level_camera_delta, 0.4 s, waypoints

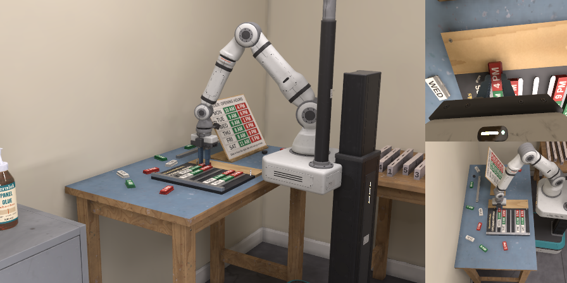R -34 635 2240, 1 100 1, 83 0 -56, 23. Base. Camera 669, 0 24 97, 100 0 0

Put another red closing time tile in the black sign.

R479501468499500501477 B500500500
